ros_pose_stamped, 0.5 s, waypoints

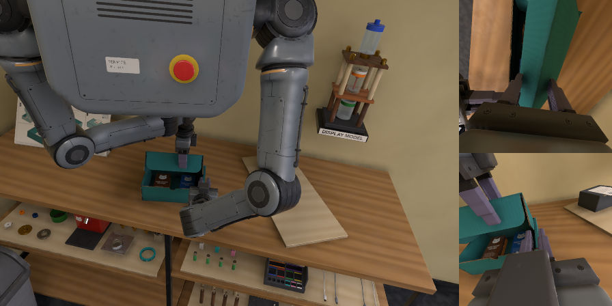R 257 -137 120, 98 -11 -18, -12 -99 -2, 14. L 337 -59 162, 10 -1 -100, 99 -9 10, 51. Base. Camera -571 -55 836, 81 -15 -57, -12 -99 10
right_pose: {position: {x: 0.2569, y: -0.1365, z: 0.1203}, orientation: {x: 0.765, y: -0.052, z: 0.641, w: 0.029}}
right_gripper: {position: 0.0141}
left_pose: {position: {x: 0.3373, y: -0.0592, z: 0.1616}, orientation: {x: 0.738, y: 0.673, z: 0.034, w: 0.035}}
left_gripper: {position: 0.0509}
base: {forward: 0.0000, left: 0.0000, turn_left: 0.000}

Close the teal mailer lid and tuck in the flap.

right_pose: {position: {x: 0.2575, y: -0.1912, z: 0.1371}, orientation: {x: 0.829, y: 0.004, z: 0.557, w: 0.051}}
left_pose: {position: {x: 0.3213, y: -0.0583, z: 0.1290}, orientation: {x: 0.709, y: 0.647, z: 0.192, w: 0.208}}
left_gripper: {position: 0.0410}
base: {forward: 0.0001, left: -0.0001, turn_left: 0.000}
